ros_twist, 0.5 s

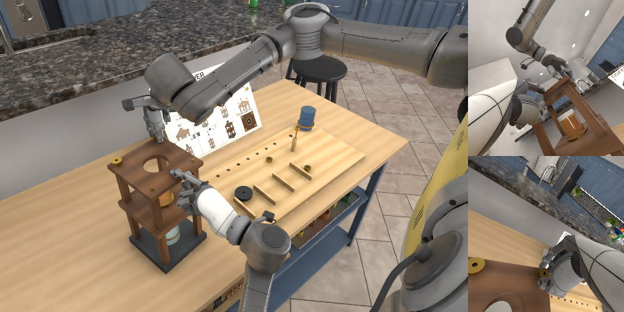R 716 7 322, 0 2 -100, 86 -50 -1, 15, tips 16 35 134, 26 67 135, 6 66 134, -11 44 64. L 569 90 251, 87 6 -49, -49 -4 -87, 0, tips 27 -85 102, 31 -119 131, 5 -44 70, -11 -40 63. Base. Camera 186 463 836, 42 -64 -65, -83 -56 2

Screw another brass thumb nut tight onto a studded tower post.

right_twist: {linear: {x: 0.002, y: 0.002, z: -0.002}, angular: {x: -0.01, y: -0.01, z: 0.29}}
right_gripper: {position: 0.020}
right_thumb: {thumb_x: -0.001, thumb_y: -0.021, thumb_z: 0.004}
right_index: {index_x: 0.002, index_y: 0.013, index_z: 0.002}
right_middle: {middle_x: 0.000, middle_y: 0.014, middle_z: 0.002}
right_ring: {ring_x: 0.000, ring_y: 0.000, ring_z: 0.000}
left_twist: {linear: {x: 0.000, y: 0.001, z: 0.000}, angular: {x: 0.00, y: 0.00, z: 0.00}}
left_gripper: {position: 0.000}
left_thumb: {thumb_x: 0.000, thumb_y: 0.000, thumb_z: 0.000}
left_index: {index_x: 0.000, index_y: 0.000, index_z: 0.000}
left_middle: {middle_x: 0.000, middle_y: 0.000, middle_z: 0.000}
left_ring: {ring_x: 0.000, ring_y: 0.000, ring_z: 0.000}
cmd_vel: {linear: {x: 0.000, y: 0.000}, angular: {z: 0.000}}
